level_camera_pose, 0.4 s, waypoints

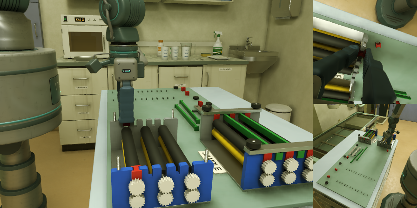R -72 200 566, 0 100 2, -20 -2 98, 16. Base. Camera 296, 0 28 96, 100 -1 0
R482550392500600502480498598016 B500500500

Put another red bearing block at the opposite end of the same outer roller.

R482552392500600502480498598009
